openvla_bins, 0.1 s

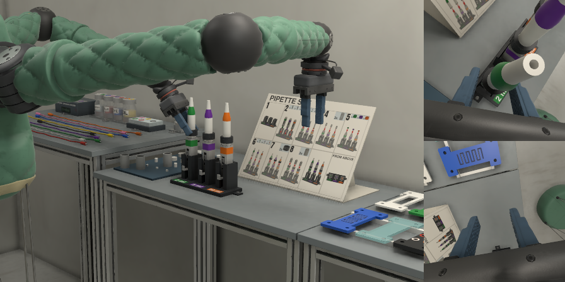R 259 -52 1805, 0 98 21, -71 14 -69, 46. L -66 -35 2228, 54 84 -3, -34 19 -92, 44. Camera 591, 0 -98 -20

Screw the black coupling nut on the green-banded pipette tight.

128 128 127 128 128 128 106 128 128 127 128 113 125 103
